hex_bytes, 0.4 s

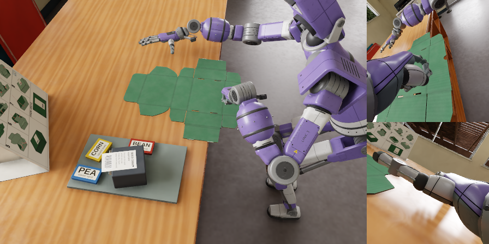R -107 983 1384, -43 87 -22, -88 -46 -9, 96, tips 123 25 44, 27 143 97, 4 153 102, -18 145 97. L 211 947 970, -2 100 7, 20 7 -98, 0, tips 33 -78 95, 29 -109 122, 5 -40 64, -10 -38 59. Base. Camera 1737, 1 73 68, 100 -2 0

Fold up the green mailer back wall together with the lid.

7F97838D280080080001680080080080080080080080080080080080082A8349B6800800800FFF800800800800800800800800800800800800800800800
